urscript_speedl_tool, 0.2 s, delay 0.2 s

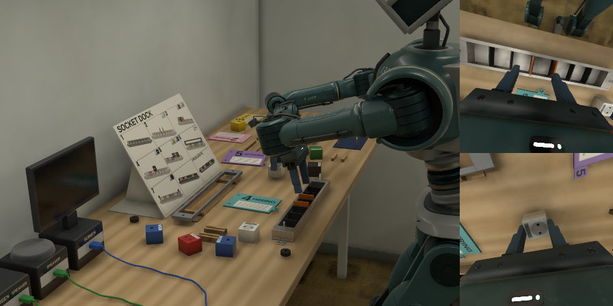R 136 711 1970, 1 100 0, 33 0 94, 43. L 192 678 1703, 21 97 -9, -39 1 -92, 66. Base. Camera 757, -1 32 95, 100 2 0

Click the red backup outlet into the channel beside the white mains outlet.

speedl(in_tool([-0.052, -0.155, -0.116, -0.01, 0.01, -0.62]), a=5) # right
rq_move(177) # right
speedl(in_tool([-0.104, 0.239, -0.033, -0.04, -0.16, 0.32]), a=5) # left
rq_move(102) # left
set_base([0.000, 0.000, 0.00])
